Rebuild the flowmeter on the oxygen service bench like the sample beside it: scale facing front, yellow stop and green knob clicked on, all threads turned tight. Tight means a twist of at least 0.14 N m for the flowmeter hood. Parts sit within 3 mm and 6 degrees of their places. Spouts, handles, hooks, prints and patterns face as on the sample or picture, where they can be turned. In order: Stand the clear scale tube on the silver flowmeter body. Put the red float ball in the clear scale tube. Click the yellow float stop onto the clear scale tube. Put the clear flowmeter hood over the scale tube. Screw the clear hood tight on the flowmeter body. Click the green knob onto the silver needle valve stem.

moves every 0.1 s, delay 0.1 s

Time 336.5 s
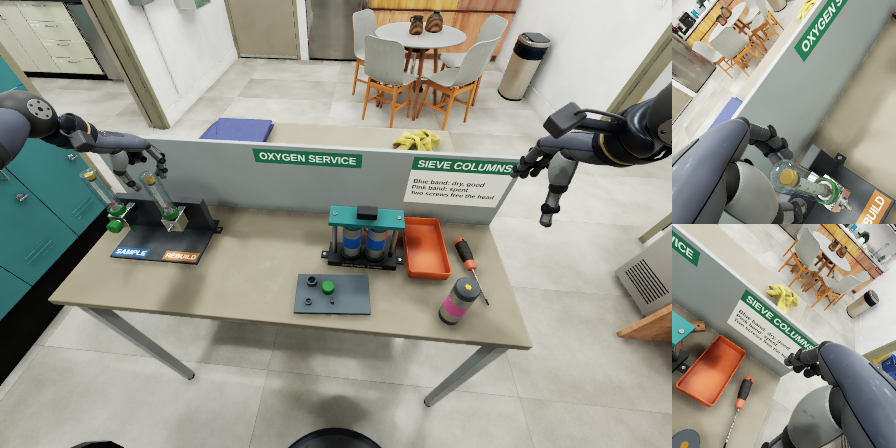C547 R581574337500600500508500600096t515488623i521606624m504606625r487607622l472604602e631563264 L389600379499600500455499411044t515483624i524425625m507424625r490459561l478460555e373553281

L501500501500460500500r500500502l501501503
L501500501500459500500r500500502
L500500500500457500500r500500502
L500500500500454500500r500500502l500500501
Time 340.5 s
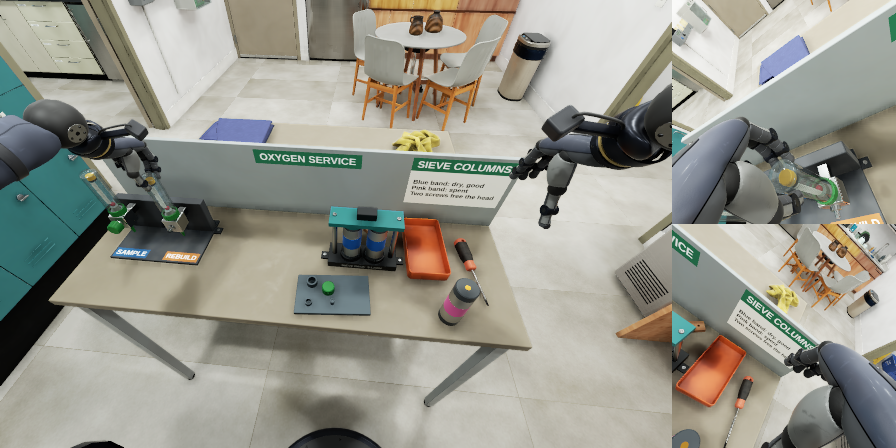C547 R581575337500600500508500600096t515488623i521606624m504606625r487607622l472604602e631563263 L389601379500600499504499400028t516474624i524431625m505432625r490459557l478459551e371552277

L500500500500540499500
L499500500500541499500r499499499l500499500e509503517
L499500500500543499500
L500500500500543500500
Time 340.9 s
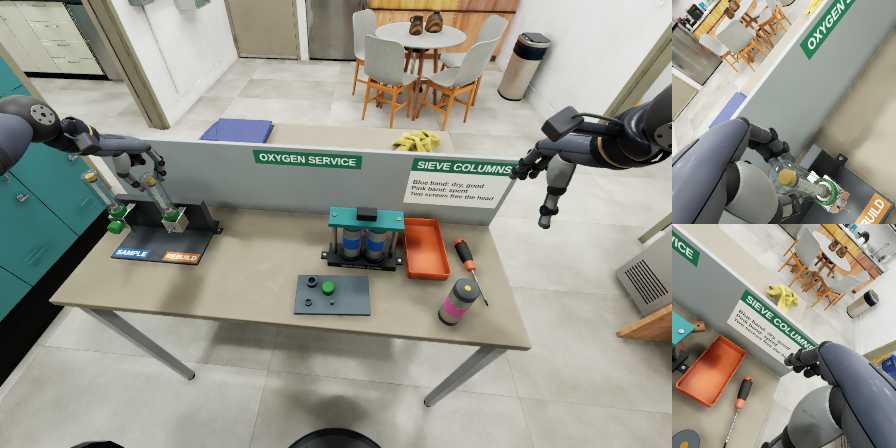C547 R580575337500600500508500600096t515488623i521606624m504606625r487607622l472604602e631563263 L389601379500600500447500416028t516475624i524431625m505432625r490458556l478458551e372554280

L500500500500540500500
L500500500500533500500t499485496i499507498m501509497r500499499
L500500500500519500500t499488497i499506499m501508498
hold
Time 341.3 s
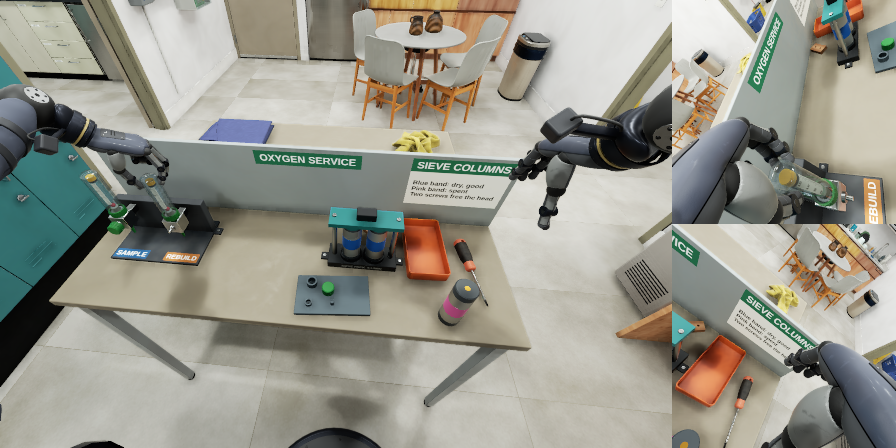C547 R580575337500600500508500600096t515488623i521606624m504606625r487607622l472604602e631563263 L389602379501600500411500454028t515475624i524432625m506432625r490457556l478458551e382556294

L500499499t499486497
Lt499487497
hold
Lt500491498i499504499m500506498
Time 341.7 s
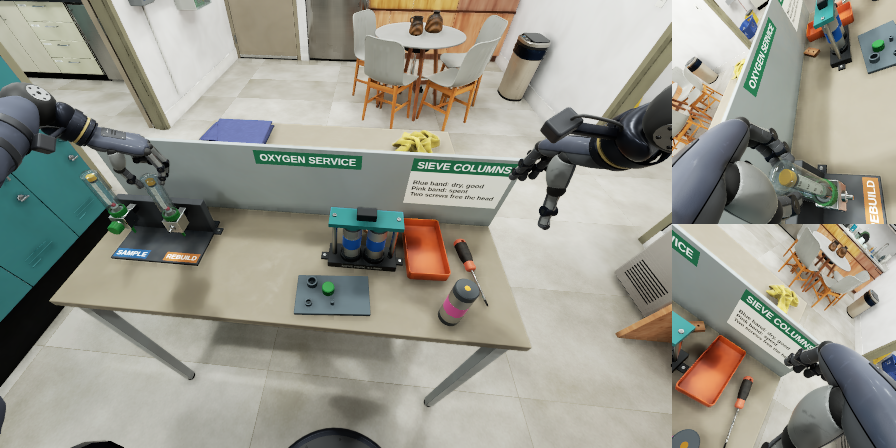C547 R581575337500600500508500600096t515488623i521606624m504606625r487607622l472604602e631563263 L389601379500600500410500456029t515475624i524431625m506432625r490457556l478458551e384556296

Lt500498500i500501500m500501500
L500500499500499500500t500501500i500499500m500499500
L500500499500497500500t500502500i500497500m500497500
L500500500500491500500t500503500i500496500m500496500
L499500500500479500500t500505500i500494500m500494500r500501501l500500501e480497476
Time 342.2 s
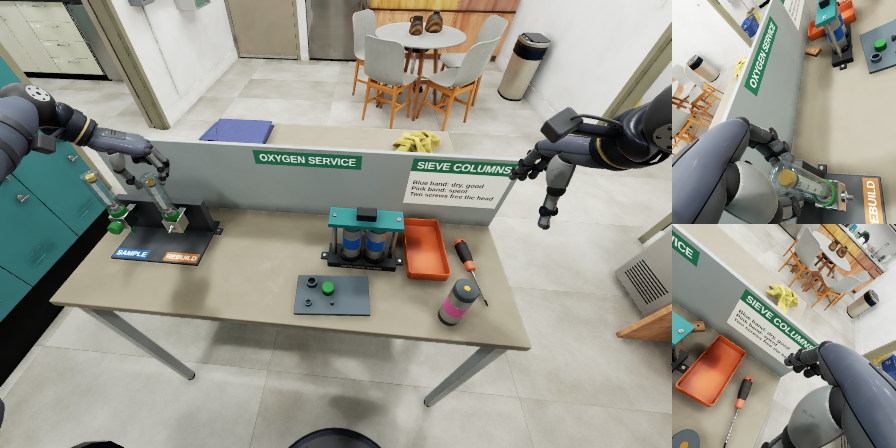C547 R580575337500600500508500600096t515488623i521606624m504606625r487607622l472604602e631563263 L389601379500600500411500454033t515478624i524430625m506430625r490457556l478458551e383556295

Re500500501 L500500500500467500500m500495500r500502504l501502503
L500499498500460500500l501503504
L500498499501458500500r500501506l500501504
L500500499501458500500l500501502
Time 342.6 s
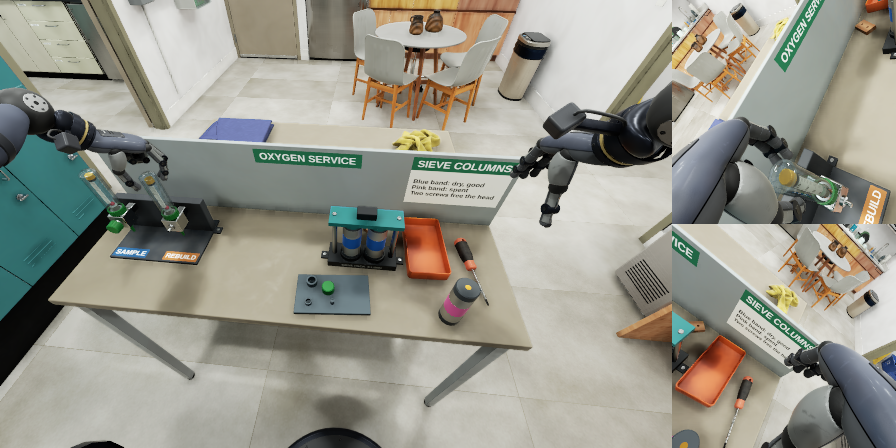C547 R581574337500600500508500600096t515488623i521606624m504606625r487607622l472604602e631562263 L389601379500600499439499421043t514482624i524424625m506424625r490459559l478460554e374553283

L501500501501459500500r500500504l500500502
L501500501500459499500
L501500501500459499500r500500502l501500502
L500499500500458500500r500500502e505504508
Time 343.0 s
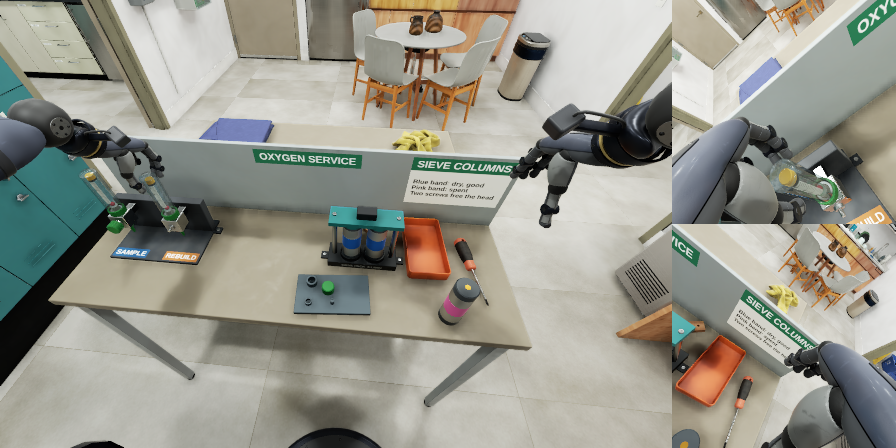C547 R580574337500600500508500600096t515488623i521606624m504606625r487607622l472604602e631562263 L389601379500600500496500400044t514482624i524424625m506424625r490459564l478461557e370551276

L500499500500455500500l501500502
L500500500500451500500
L500500501500448501500r500501501
L500500501499447501500l500500501
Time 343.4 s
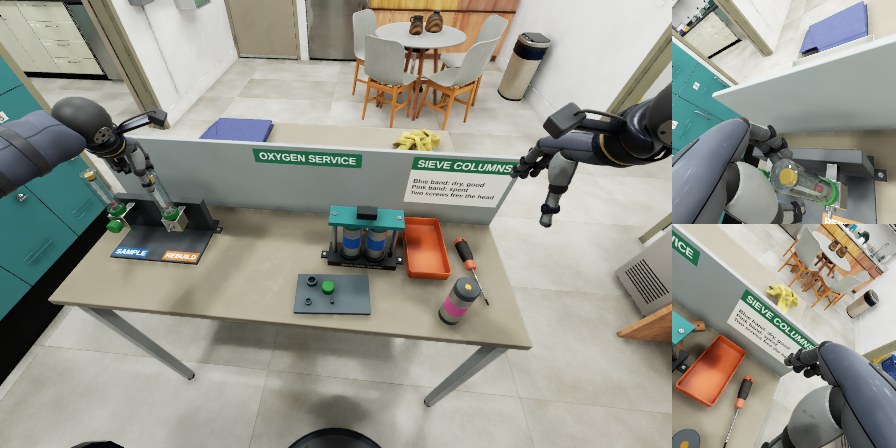C547 R581574337500600500508500600096t515488623i521606624m504606625r487607622l472604602e631562263 L389600379501600500558500419044t514482624i524424625m506424625r490459566l479461559e374552283

L500501500499447500500e532498540
L500501500499447500500
L500500500499447500500
L501501499499447500500e545500537
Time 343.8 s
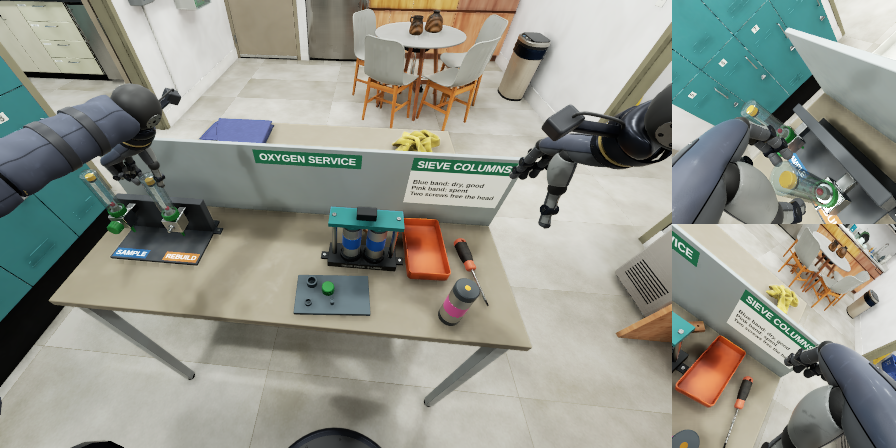C547 R580575337500600500508500600096t515488623i521606624m504606625r487607622l472604602e631563263 L389601379500600501599500483044t514482624i524424625m506424625r490460566l479461559e386553298

L501501499499452500500
L501499500499459500500
L501500499499473500500
hold
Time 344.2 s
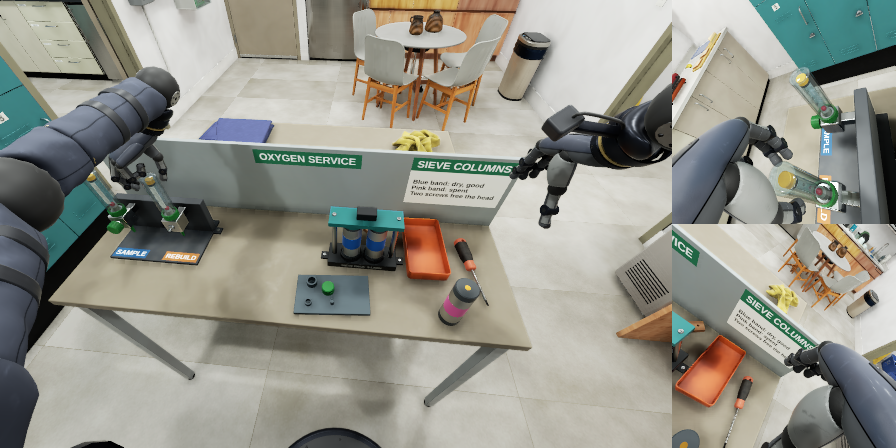C547 R580575337500600500508500600096t515488623i521606624m504606625r487607622l472604602e631562263 L389601379500600500586500552044t515482624i524424625m506424625r490460566l479461559e405553312

hold
hold
hold
L500500500500500500500
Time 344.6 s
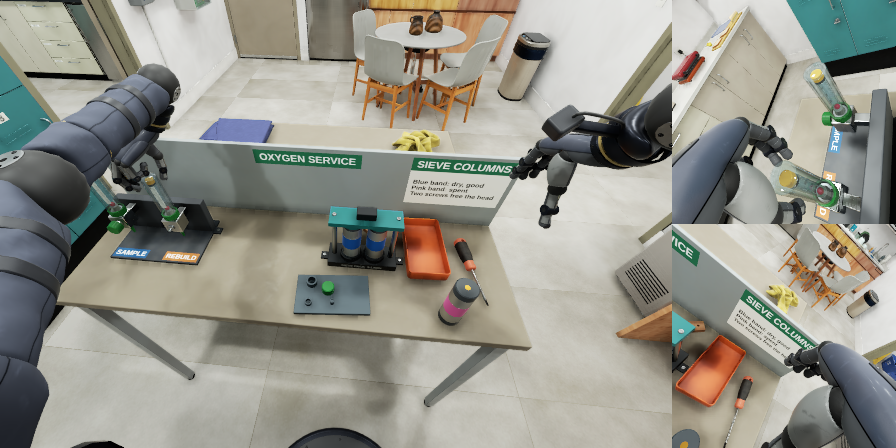C547 R580575337500600500508500600096t515488623i521606624m504606625r487607622l472604602e631563263 L389601379500600500580500560044t515482624i524424625m506424625r490460566l479461559e409553314

L501500500t500495500i500505500m500505500
hold
Lm500505500
L500500500500501500500t500496500i500505500m500505500
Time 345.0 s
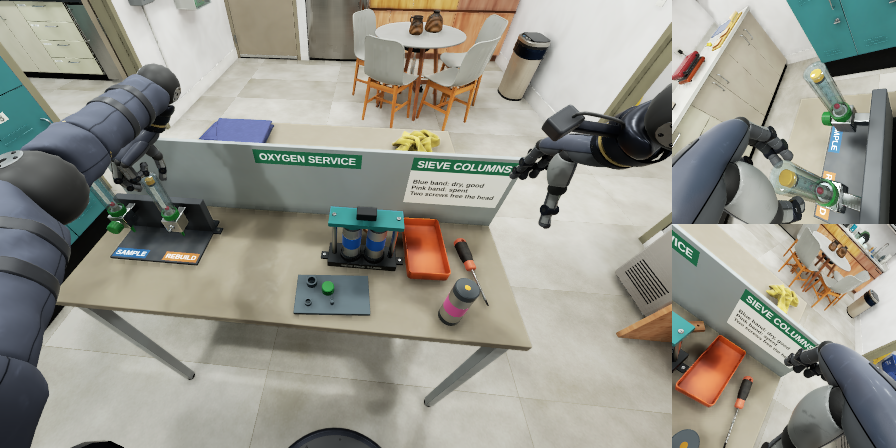C547 R580575337500600500508500600096t515488623i521606624m504606625r487607622l472604602e631563263 L389601379500600500580500560037t515479624i524427625m506427625r490460566l479461559e408553314

Lt500496500m500505500
L500500500500501500500t500501500i500504500m500505500
L500500500500502500500t501495499i500502500m500502499
L500500500500503500500t501487497i499505499m500505498r500500497l500500498
